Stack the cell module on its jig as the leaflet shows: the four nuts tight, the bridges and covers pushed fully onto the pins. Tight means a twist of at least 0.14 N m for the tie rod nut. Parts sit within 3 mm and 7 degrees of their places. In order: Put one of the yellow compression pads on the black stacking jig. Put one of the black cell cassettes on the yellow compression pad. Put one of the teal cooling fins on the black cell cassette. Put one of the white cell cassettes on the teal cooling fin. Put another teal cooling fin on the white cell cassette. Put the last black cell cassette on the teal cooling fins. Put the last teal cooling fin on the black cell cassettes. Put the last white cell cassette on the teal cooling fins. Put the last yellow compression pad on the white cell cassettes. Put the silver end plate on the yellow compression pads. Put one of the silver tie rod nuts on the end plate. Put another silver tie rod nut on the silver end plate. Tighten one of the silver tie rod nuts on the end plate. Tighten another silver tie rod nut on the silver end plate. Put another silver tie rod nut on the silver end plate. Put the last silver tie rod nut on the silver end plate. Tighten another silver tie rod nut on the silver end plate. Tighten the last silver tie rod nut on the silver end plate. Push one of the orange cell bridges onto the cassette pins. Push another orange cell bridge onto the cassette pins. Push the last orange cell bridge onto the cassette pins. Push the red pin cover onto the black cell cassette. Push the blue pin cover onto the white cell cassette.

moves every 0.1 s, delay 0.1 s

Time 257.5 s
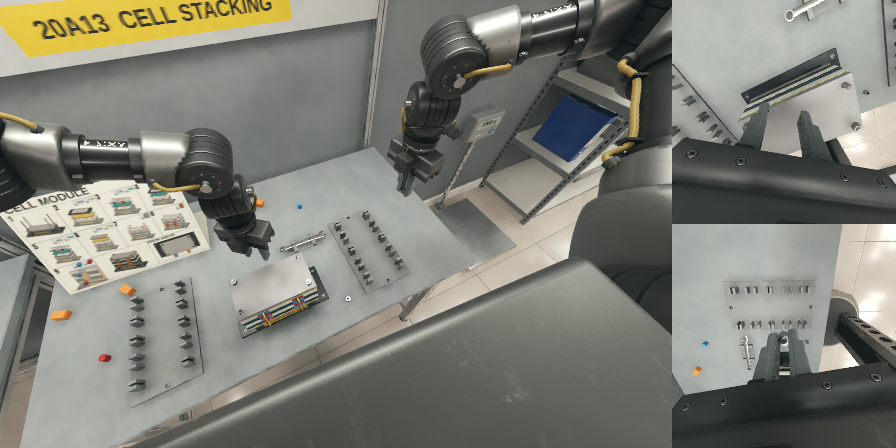C554 R540610354500600500561500420012e590518343 L449636324501600500597499476037e396540299

B472502416
B474502420
B475502424
B477502429
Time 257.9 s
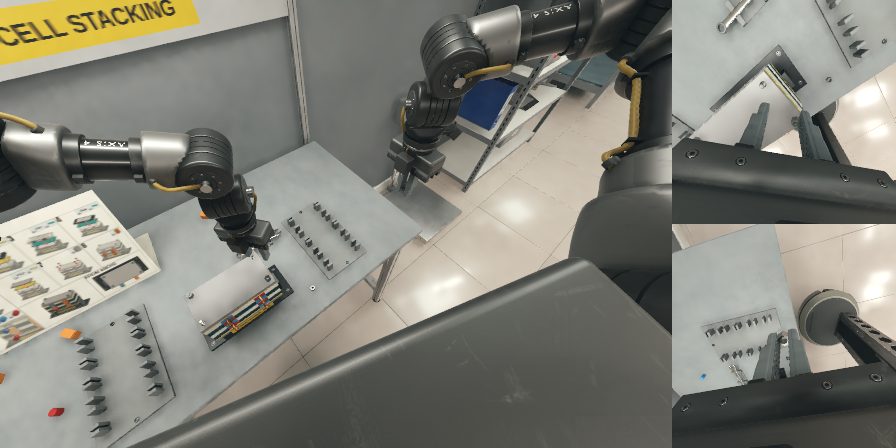C554 R540610354500600500561500420012e590518343 L448636324500600500597500476037e395540300

B480502438
B482502447
L499500500 B485501458
B489501469
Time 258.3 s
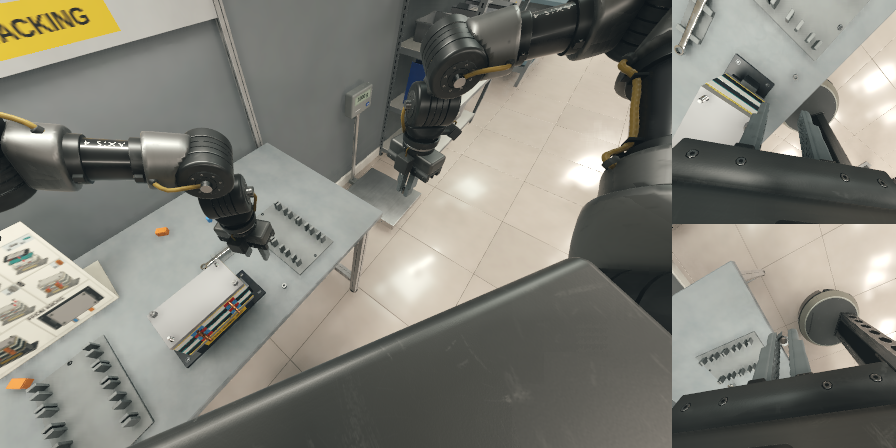C554 R539610354500600500561500420012e591518341 L448636324500600500597500476037e396540301

R497500501 L497500500500500500500 B493501479
B496501490
R497500502 L497501500
R498500501
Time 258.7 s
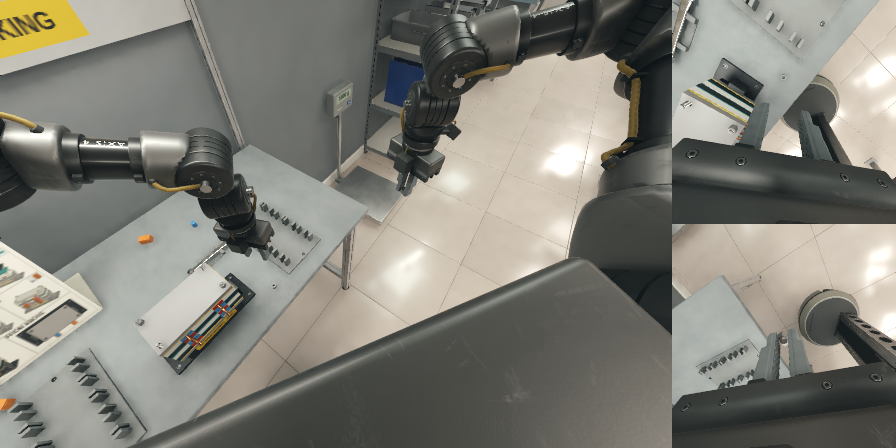C554 R539610354500600500561500420012e594518339 L448636324500600500597500476037e398540302

hold
hold
hold
L501505499 B500500500
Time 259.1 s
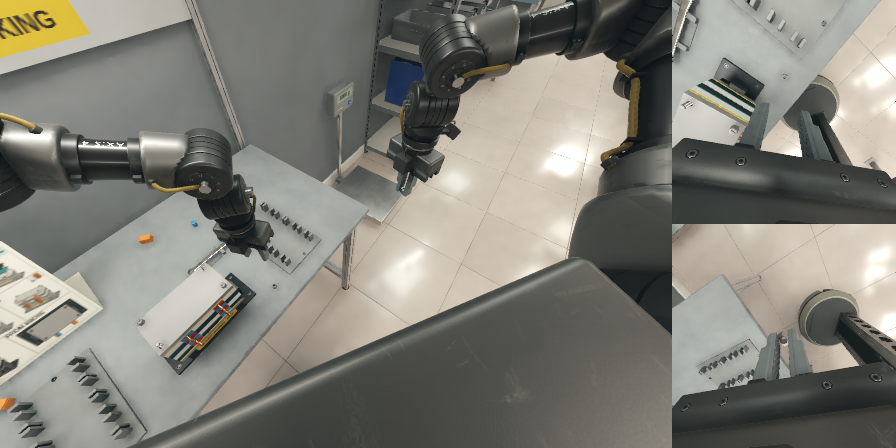C554 R539610354500600500561500420012e594518339 L448636324500600500597500476037e398540301

L500513500
L500527500
L500538500
L501547500
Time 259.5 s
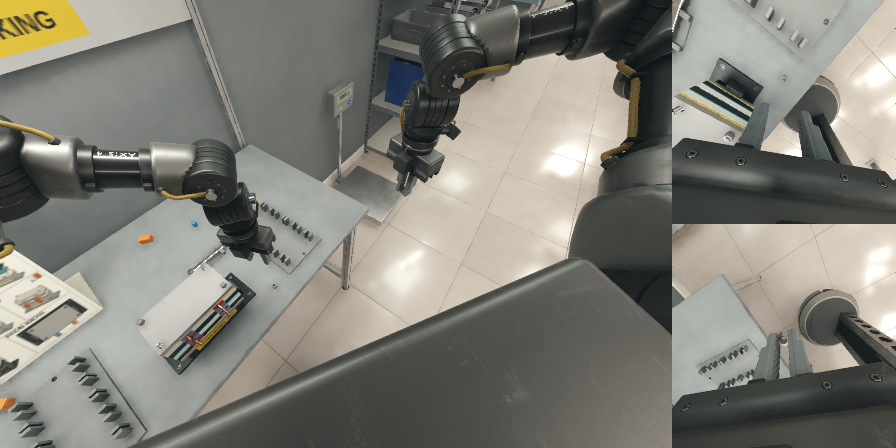C554 R539610354500600500561500420012e594518339 L448643324500600500597500476037e399544302

L502550500e509536503
L502550500e510535502
L501548500501501500500e509534500
L500543499e506531498
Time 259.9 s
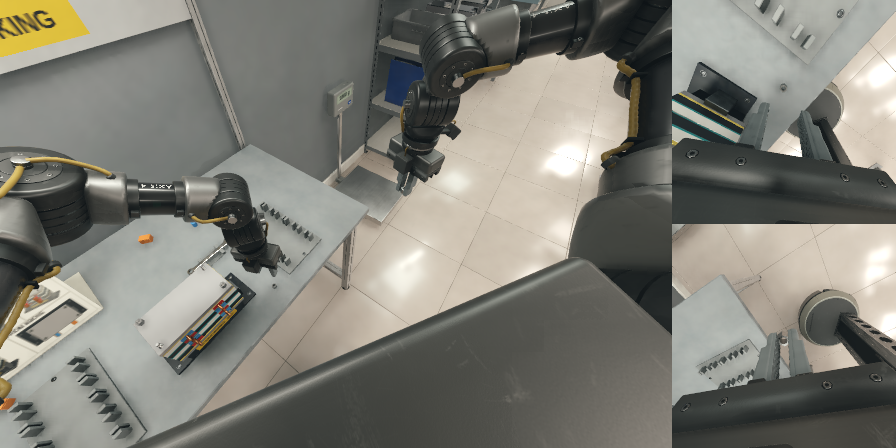C554 R539610354500600500561500420012e594517339 L449662324500600499597500476037e402557303

L499536499
L499525500
L500515500
L501507500
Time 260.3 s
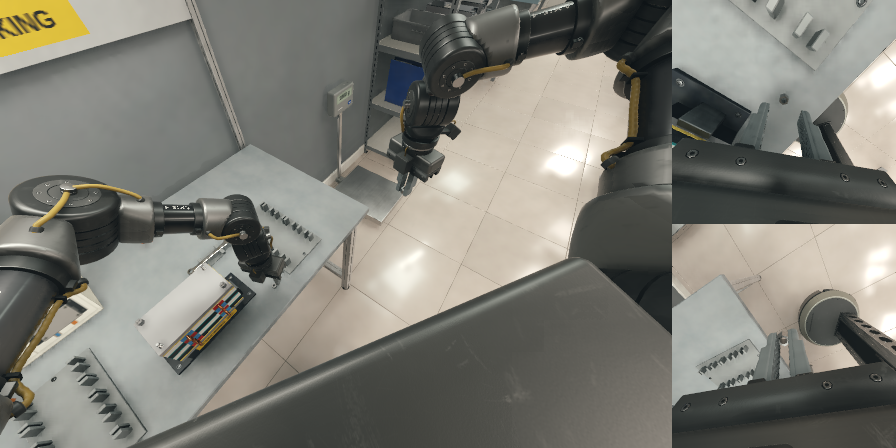C554 R539610354500600500561500420012e594518339 L449675324500600500597500475037e405568302

hold
hold
hold
L499503500500500500489
L499508500
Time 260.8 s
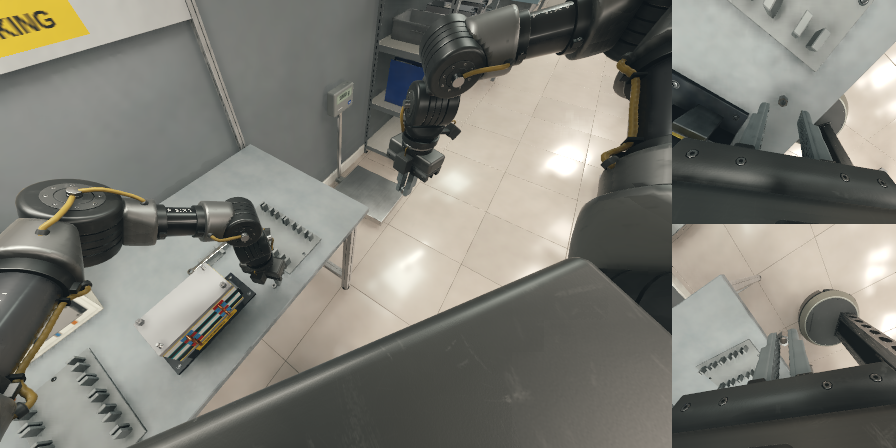C554 R539610354500600500561500420012e594518339 L449676324500600500597500475037e405570302

L500514499
L500518499
L500519499
L499516500
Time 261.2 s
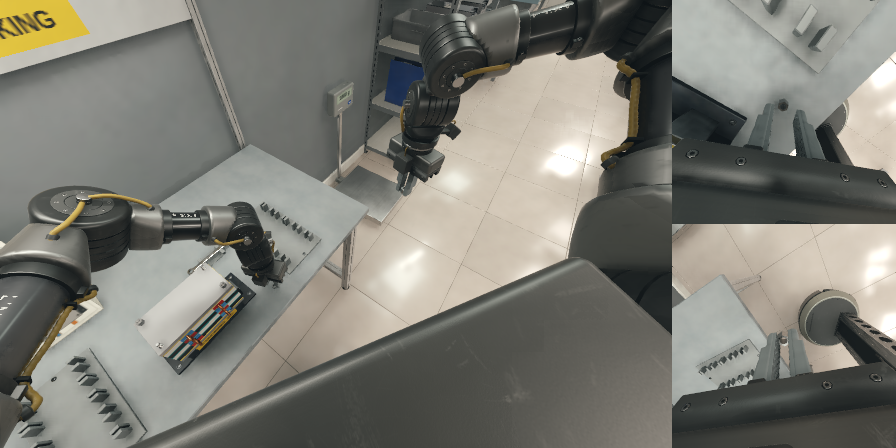C554 R539610354500600500561500420012e594518339 L449681324500600500597500475026e406574301

L500512500
L500508500
hold
hold
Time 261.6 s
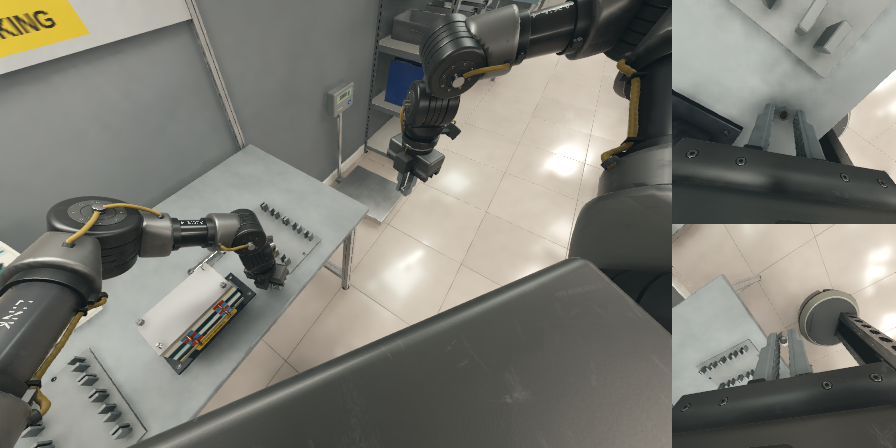C554 R539610354500600500561500420012e594518339 L449686324500600500597500475026e407578301

hold
L499500500500500500474
hold
hold
hold
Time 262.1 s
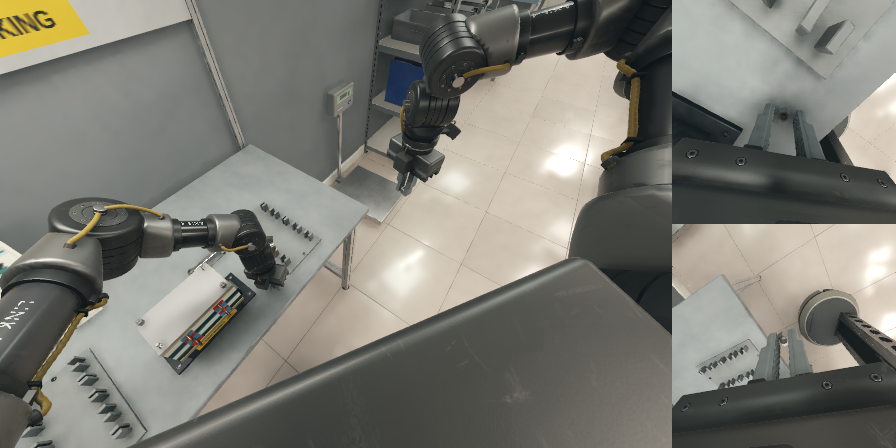C554 R539610354500600500561500420012e594518339 L449687324500600500597500475020e407578301

hold
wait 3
R493502498500497500500 L500495500
R485505495500494500500 L500489499
R471511490500489500500 L499480498
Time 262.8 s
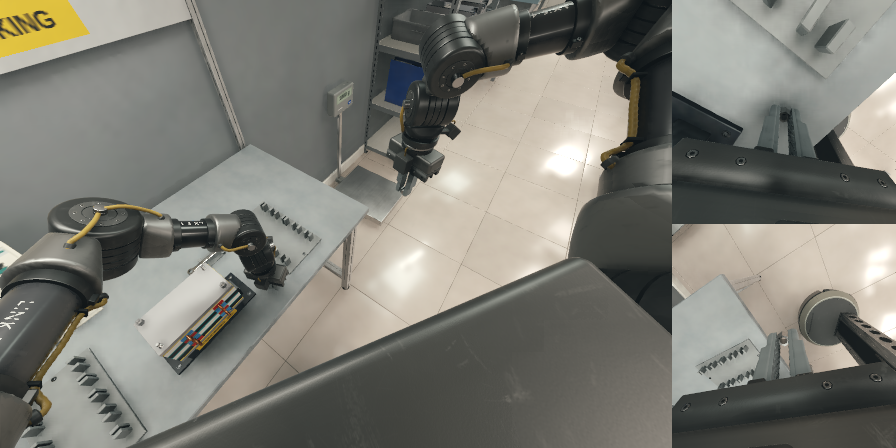C554 R539610354500600500561500421012e593518339 L449686324500600500597500475012e407578301

R459515486500485500500 L497472495
R450520483500481500500 L493465488500502500500
R447522482500480500500e444508516 L489463479499503500500
R447524481500480501500e442510513 L485463470499504500500
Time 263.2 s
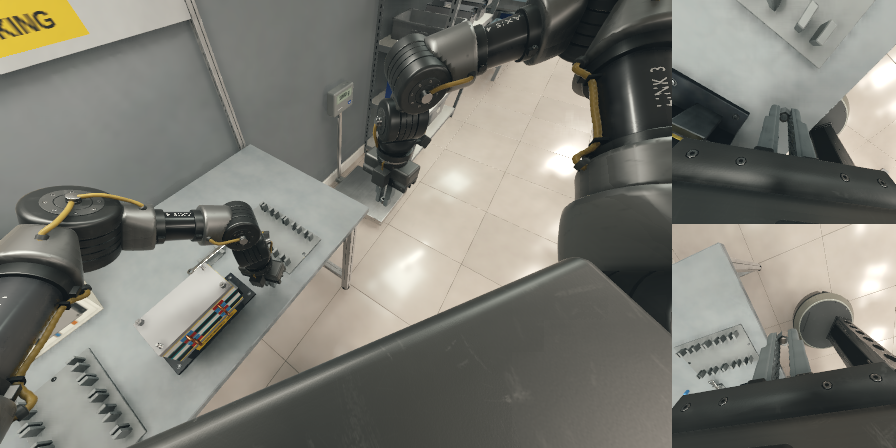C554 R525616349501600500575499434012e579520345 L448676322500600501597500475012e402571301

R448524481500480501500 L483462465499505500500
R449526482500480501500 L483461463500505500500
R451527483501480501500 L484461464500506500500
R453528484501481501500 L487460466499507500500e480467491
